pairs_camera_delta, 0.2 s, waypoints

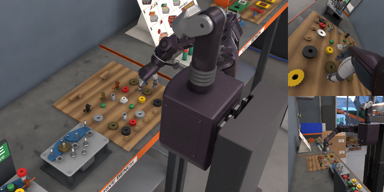R 14 -31 1656, -3 75 67, -88 30 -37, 32, tips 13 8 104, 12 70 106, 5 36 62, -8 34 55, -18 32 50. Base. Camera 1990, 3 -75 -67

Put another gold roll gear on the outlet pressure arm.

position x=+0 y=+8 z=+8 rotation rx=+0.1 ry=+0.1 rz=+0.0 grip=+1 thumb thumb_x=-1 thumb_y=+0 thumb_z=+0 index index_x=+0 index_y=+0 index_z=+0 middle middle_x=+0 middle_y=+0 middle_z=+0 ring ring_x=+0 ring_y=+0 ring_z=-1 little little_x=+0 little_y=+0 little_z=+0 | base forward=+0 left=+0 turn_left=+0.0
